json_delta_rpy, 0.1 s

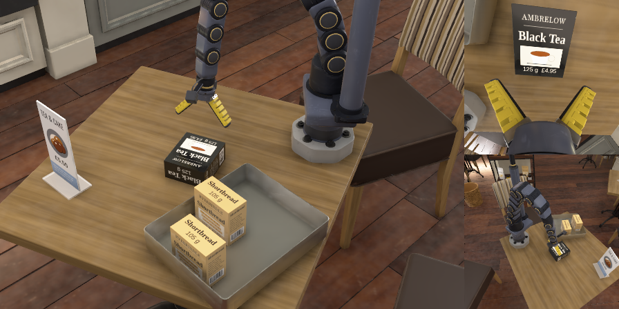R 309 63 867, 7 17 -98, 93 -37 1, 88. Camera 194 1267 1776, 3 -76 -65, -100 -4 1

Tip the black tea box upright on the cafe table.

{"arm": {"position": {"x": -0.4, "y": -1.2, "z": -3.2}, "rotation": {"roll": 0.0, "pitch": -0.1, "yaw": 0.2}}}
